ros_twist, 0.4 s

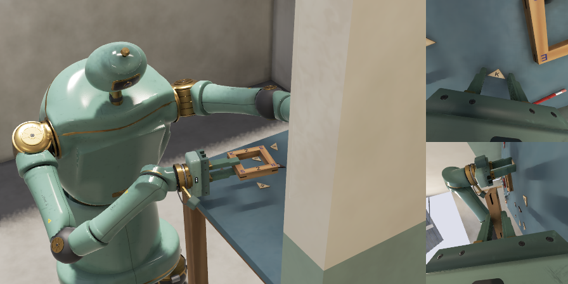R 615 157 905, 22 98 0, -1 0 -100, 19. L 752 306 832, 1 0 -100, 69 72 0, 46. Camera 1627 -477 1759, -73 41 -55, 51 86 -3

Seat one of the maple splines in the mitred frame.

right_twist: {linear: {x: 0.000, y: 0.000, z: 0.000}, angular: {x: 0.00, y: 0.00, z: 0.00}}
right_gripper: {position: 0.009}
left_twist: {linear: {x: -0.001, y: -0.001, z: 0.010}, angular: {x: 0.00, y: -0.01, z: -0.12}}
left_gripper: {position: 0.028}
